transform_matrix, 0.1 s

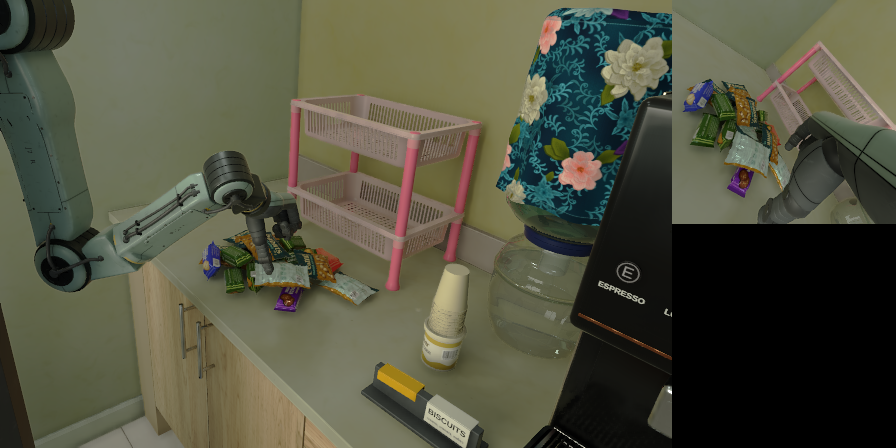R 394 -246 175, 26 -14 -96, 91 36 20, 65, tips 20 -2 149, 20 110 150, 8 53 90, -13 48 80. Base. Camera -292 -818 632, 77 49 -40, 56 -82 8
matrix: -0.314 0.913 0.261 0.394 0.924 0.357 -0.136 -0.246 -0.217 0.198 -0.956 0.175; gripper: 0.065; thumb: 0.020 -0.002 0.149; index: 0.020 0.110 0.150; middle: 0.008 0.053 0.090; ring: -0.013 0.048 0.080
base: 0.000 0.000 0.000

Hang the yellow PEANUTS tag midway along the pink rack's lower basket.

matrix: -0.170 0.961 0.217 0.391 0.966 0.206 -0.157 -0.261 -0.195 0.183 -0.964 0.172; gripper: 0.051; thumb: 0.020 0.009 0.149; index: 0.020 0.100 0.150; middle: 0.008 0.052 0.090
